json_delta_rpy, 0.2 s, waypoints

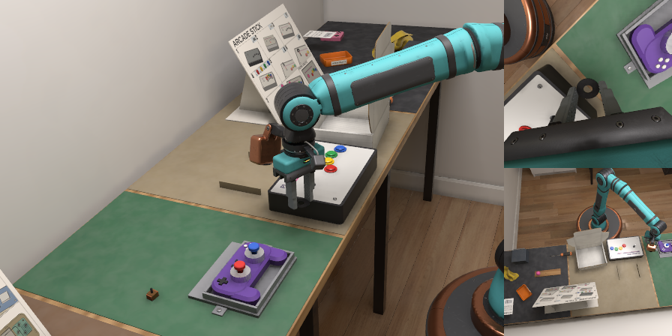R 427 467 943, 0 1 -100, 17 99 1, 37. Base. Camera -313 1335 1680, 62 -61 -49, -73 -68 -8

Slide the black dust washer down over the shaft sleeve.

{"arm": {"position": {"x": 23.4, "y": -43.3, "z": 31.4}, "rotation": {"roll": -0.4, "pitch": 0.0, "yaw": -4.5}, "grip": 0.28}, "base": {"forward": 0.0, "left": 0.1, "turn_left": 0.0}}
